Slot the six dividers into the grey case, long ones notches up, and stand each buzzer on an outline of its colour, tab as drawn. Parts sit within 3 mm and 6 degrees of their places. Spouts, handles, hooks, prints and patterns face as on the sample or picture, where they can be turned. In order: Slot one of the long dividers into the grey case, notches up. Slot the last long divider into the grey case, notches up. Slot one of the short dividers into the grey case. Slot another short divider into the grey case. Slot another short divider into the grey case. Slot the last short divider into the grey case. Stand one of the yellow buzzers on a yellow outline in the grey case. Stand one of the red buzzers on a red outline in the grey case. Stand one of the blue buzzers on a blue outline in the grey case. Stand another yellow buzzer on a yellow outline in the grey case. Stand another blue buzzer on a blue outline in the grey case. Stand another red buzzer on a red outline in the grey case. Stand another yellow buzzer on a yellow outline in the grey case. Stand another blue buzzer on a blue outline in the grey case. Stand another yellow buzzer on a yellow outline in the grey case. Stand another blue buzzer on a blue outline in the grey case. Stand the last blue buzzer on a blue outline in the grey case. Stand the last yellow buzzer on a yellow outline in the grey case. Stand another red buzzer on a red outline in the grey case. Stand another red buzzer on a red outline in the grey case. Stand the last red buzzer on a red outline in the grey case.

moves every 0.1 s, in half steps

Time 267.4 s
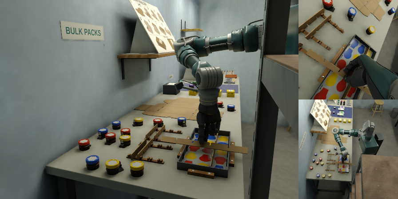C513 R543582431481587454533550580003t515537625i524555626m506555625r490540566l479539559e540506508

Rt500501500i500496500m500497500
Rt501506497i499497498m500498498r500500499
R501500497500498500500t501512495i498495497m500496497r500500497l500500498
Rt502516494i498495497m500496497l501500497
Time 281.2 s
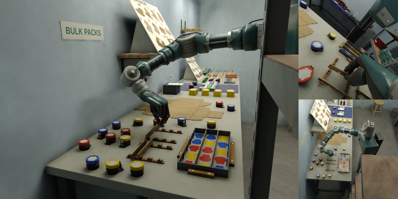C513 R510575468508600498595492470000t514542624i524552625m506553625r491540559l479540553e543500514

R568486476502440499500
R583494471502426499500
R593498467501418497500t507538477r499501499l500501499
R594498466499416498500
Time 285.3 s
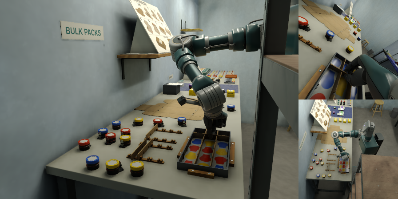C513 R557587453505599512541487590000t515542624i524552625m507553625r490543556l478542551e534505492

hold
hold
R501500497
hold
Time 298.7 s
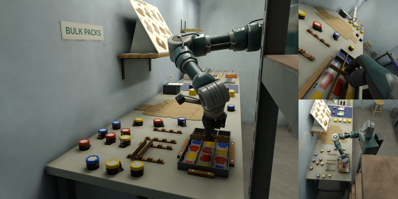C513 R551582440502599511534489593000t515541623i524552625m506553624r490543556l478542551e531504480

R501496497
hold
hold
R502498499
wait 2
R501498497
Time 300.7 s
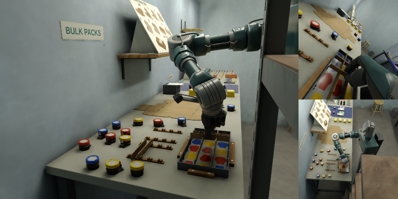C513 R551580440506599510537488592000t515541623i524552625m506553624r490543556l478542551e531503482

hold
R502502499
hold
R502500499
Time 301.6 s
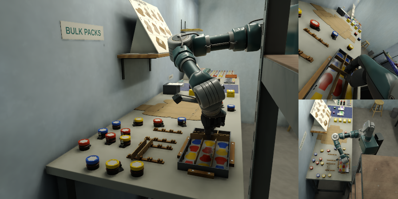C513 R551580440506599511537488592000t515541623i524552625m506553624r490543556l478542551e531504482

hold
R504500498501500502500
hold
R501498497
R501498497
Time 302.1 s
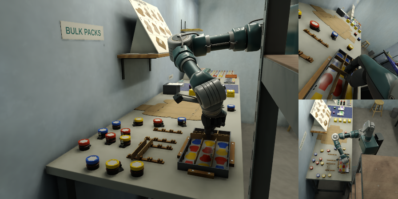C513 R551580440505599511538488592000t515541623i524552625m506553624r490543556l478542551e531504481

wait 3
R500502500
R498504501499500498500
R500508500
R501510497
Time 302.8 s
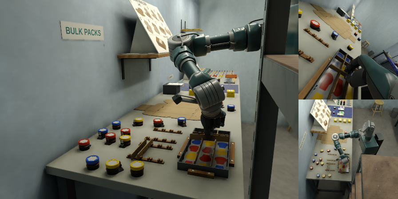C513 R551581440506599511537488592000t515541623i524552625m506553624r490543556l478542551e531504482

R501512497
R502512499
R502512499
R502512499
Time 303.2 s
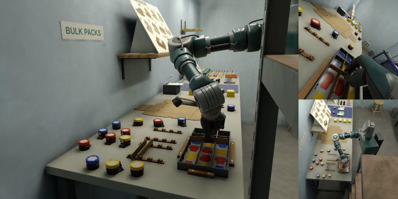C513 R551584440506599511537488592000t515541623i524552625m506553624r490543556l478542551e531506481

R502514499
R502514499
R501514497
R501514497
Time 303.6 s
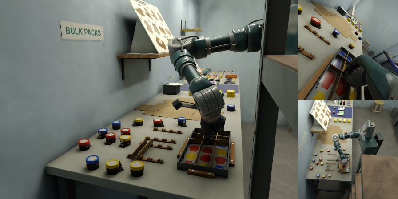C513 R551586440506599511538488592000t515541623i524552625m506553624r490543556l478542551e532507481

R502512499
hold
hold
hold
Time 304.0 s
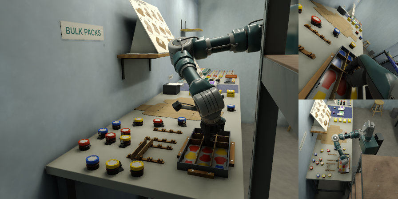C513 R551587440506599511538488592000t515541623i524552625m506553624r490543556l478542551e532508481

R501502497500498500500t502518492i497489495m499490495
Rt501500500i500499500m500499500
Rt500499500i500501500m500501500
Rt500499500i500502500m500502500
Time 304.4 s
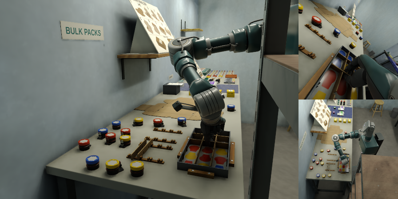C513 R551587440506599511537488592000t515539624i524553626m506554625r490543556l478542551e532508481

Rt500499499i500502499m500502499
R504500498t500498500i500503500m500503500
R504492498t500495500i500506500m500505500r500498504l500499503
R501482497500502500500t500495501m500504501r500499504
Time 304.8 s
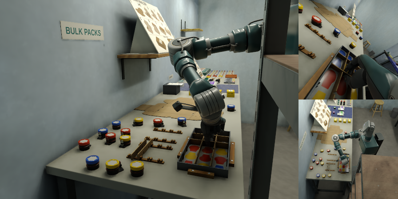C513 R551587440506599511537488592005t515537623i524557625m506557624r490543556l478542551e532507481

R495462498500506500500t500497501r500498507l501498506
R486448498499512503500m500501501r500500504l500499503
R463452495495530504500r500500504l500500503
R439468492494550505500r500500502l500500502
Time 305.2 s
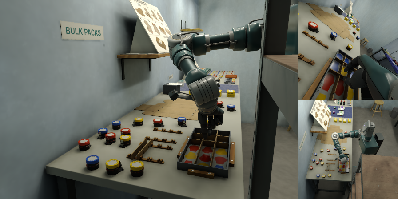C513 R547578439505599508547490588012t515534624i524560625m506560625r490541563l478540556e532502485

R416484490493568508500r500500502
R407496487492576510500
R404500486492580512500r500500502l501500501
R404500486493580514500r500499501
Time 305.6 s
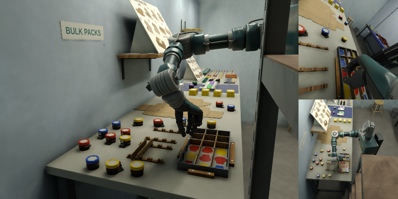C513 R528576437501600501585498552012t515534624i524560625m506560625r490541565l478540558e533502491

R403500485496580515500r500499501
R403500485497580517500l500499501
R405502484498580516500
R412504485500574515500
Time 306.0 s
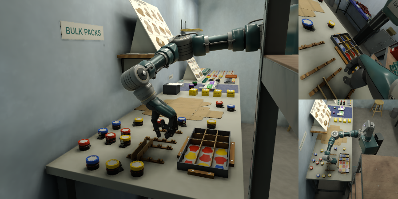C513 R507576434491600501600509496012t515534624i524560625m506560625r490540566l479539559e533504491

R430510486503560512500
R451514489504542509500
R475516494502522505500
R492512497500508504500
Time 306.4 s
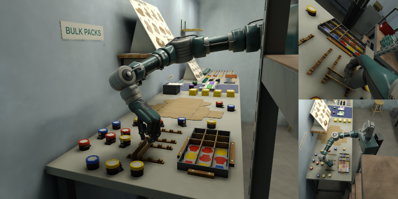C513 R495578432487599506592515464012t515534624i524560625m506560625r490540566l478539560e533506488

hold
hold
R503500497
hold
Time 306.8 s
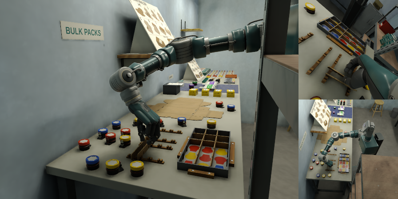C513 R495579432485599506592516464012t515534624i524560625m506560625r490540566l478539560e533506489

hold
R505498502
R506496508
R508496518
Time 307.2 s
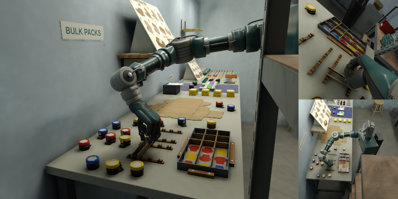C513 R495579433485599506592516464012t515534624i524560625m506560625r490540566l478539560e533506490

R512496526
R512498521
R508500512
hold
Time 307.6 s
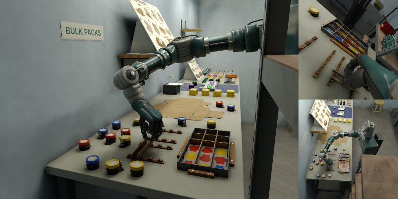C513 R497579437485599506592516464012t515534624i524560625m506560625r490540566l478539560e535505494

hold
hold
R504508498
R504516500
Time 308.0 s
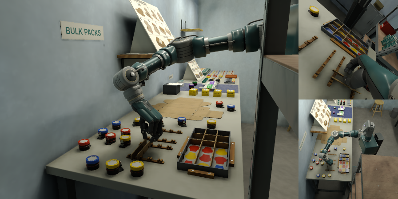C513 R497580437485599506592516464012t515534624i524560625m506560625r490540566l478539560e535506494

R503522501
R503520501
R503518501
R502516499
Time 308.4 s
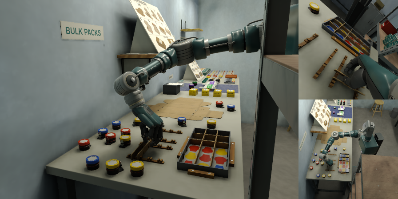C513 R497584438486599506592516464012t515534624i524560625m506560625r490540566l478539560e535508494

R502512499
R503508497t500502500i500498500m500497500
Rt500505500i500496500m500495500
Ri500496500m500495500
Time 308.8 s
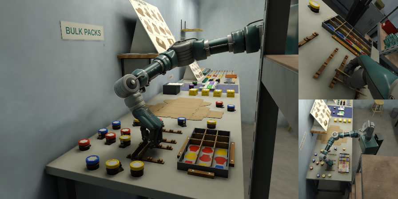C513 R497586438486599506592516464006t515536624i524558625m506557625r490540566l478539560e535509493

R502498499500498500500t500504500i500496500m500495500
Rt500499500i500495500m500495500
Rm500496500
Ri500495500
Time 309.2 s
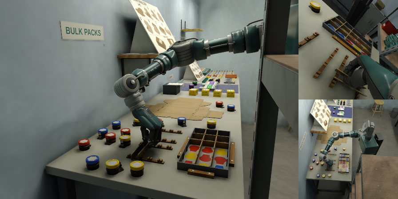C513 R497586438486599506592515465002t515535625i524553625m506552626r490540566l478539560e535509493

Rt502518494i498494497m499494496r500500499l501501499
Rt504533485i497488494m499487492r500500497l501500497
R501498497t506542476i496483490m498482488
R501490497t506539477i496483490r500500497l501500497
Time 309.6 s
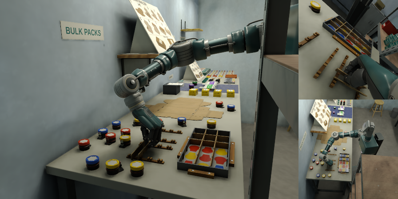C513 R497586438486599506592515465000t514540623i522551624m504551625r490540563l479539557e535509493

R503478497m501482488r500500497l501500497
R503456497t506537478i497482490
R507442497499496498500m498481488r500500497l500500498e495464504
R524450494500480496500r500500497l500500498e496468500
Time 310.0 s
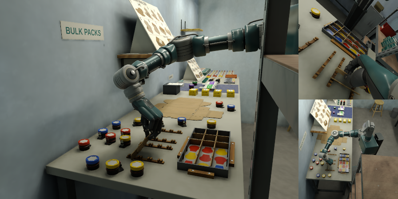C513 R498577437486599505593515467000t515540623i524552624m506551625r490540560l479539554e535504495

R544470491499460494500
R567486483498440490500
R580492479499424487500i495482491r499501498l500501499
R590498475502416486500
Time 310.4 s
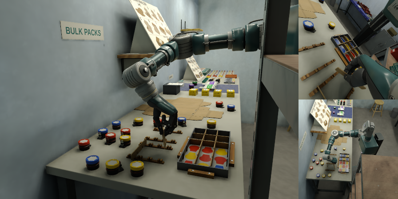C513 R512574434492600499599508513000t515541623i523552625m506551625r490540558l479540552e534502493

R591500474505416487500
R591500474506416489500t504536479i496481490m498481487r500501499l500501499
R591500474506416489500
R591500474508416490500
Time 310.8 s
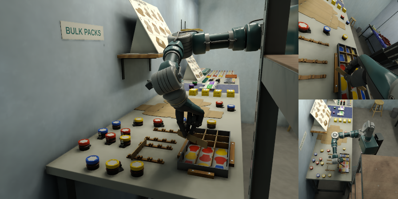C513 R532574430501600501573499568000t515541623i523553625m506551625r490541557l478541551e531501484

R589502473511420491500r500502499l500501499
R573510478510434493500
R554520484506452495500
R530522493503474497500
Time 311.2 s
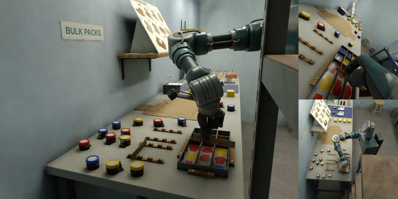C513 R545577426503600508537492592000t515541623i524553625m506551625r490543556l478542551e530502472

R512516497
R504508498
R502502499500500500500
hold
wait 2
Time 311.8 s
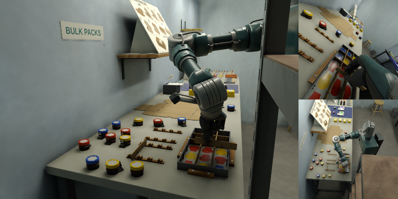C513 R546578426503600508536491593000t515541623i524553625m506551625r490543556l478542551e530503471

R499500492502498499500
R495500485502494499500e501512488
R493504475501490497500e504532485
R491506471503490497500t503535480e506540480
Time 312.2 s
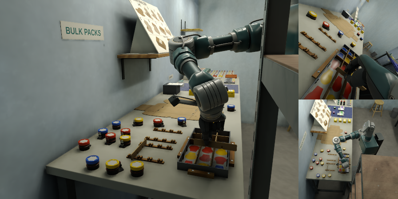C513 R545579423504599509531490595000t515541623i524553625m506551625r490543556l478542551e530506468

R493508479501492497500e506536484
R498506490e505524496
R501504497e503514501
hold
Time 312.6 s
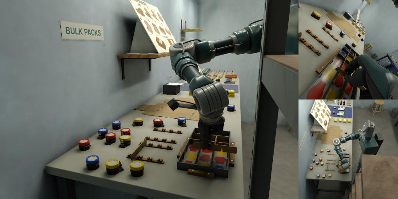C513 R544580421505599510528489595000t515541623i523553625m506551625r490543556l478542551e531512467

hold
hold
Rt501529485i497486493m498484489
R502502499t500522490i498490495m499487492e503516503
Rt498514495i498494498m499491495e504520505
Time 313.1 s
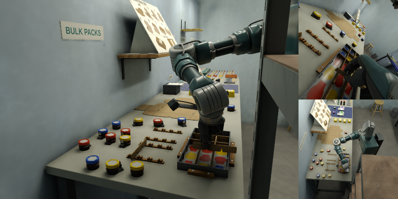C513 R544580421505599510528489595000t515540623i525552624m504552625r490543556l478542551e532513467

R503504501t498510497i497497499m500492496
R500502500501500502500t499508497i498497499m502493496
R502502499t499506498i499498499m500495497
R502502499t499505498i500498499
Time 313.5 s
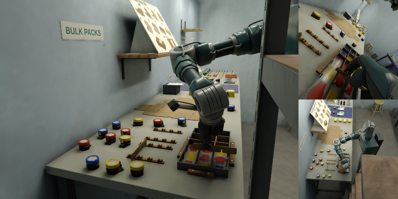C513 R544581421504599510528489595000t514539624i523553625m506552625r490543556l478542551e532514467

Rt499504499m500496498l500500501
R502502499m500497498r500500501l501500501
R502502499t500504499m500497499l501499502
Ri500499500m500498499r500499502
